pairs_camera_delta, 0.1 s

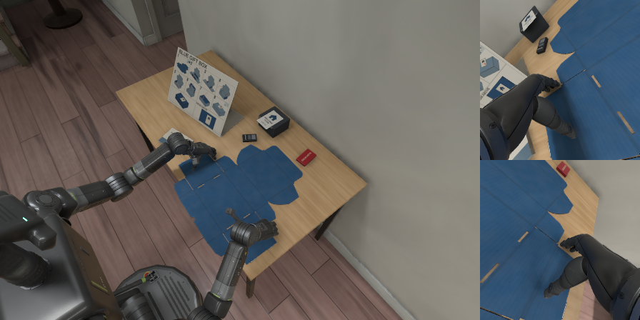R 75 301 1090, -6 61 79, 79 -45 41, 96, tips 15 -12 123, 21 106 124, 4 111 125, -13 107 122, -28 104 102. L -171 13 1292, -6 61 79, -79 46 -41, 96, tips 15 12 123, 21 -106 124, 4 -111 124, -13 -107 122, -28 -104 102. Base. Camera 1091, -1 -56 -83

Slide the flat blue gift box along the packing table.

R: position x=-6 y=+21 z=-13 rotation rx=-0.4 ry=-0.6 rz=+0.4 thumb thumb_x=+0 thumb_y=+0 thumb_z=+0 index index_x=+0 index_y=+0 index_z=+0 middle middle_x=+0 middle_y=-4 middle_z=+1 ring ring_x=+0 ring_y=+0 ring_z=+0 little little_x=+0 little_y=+0 little_z=+0 | L: position x=-10 y=+23 z=-14 rotation rx=-0.8 ry=-0.6 rz=+0.5 middle middle_x=+1 middle_y=+3 middle_z=+1 | base forward=+0 left=+0 turn_left=+0.0
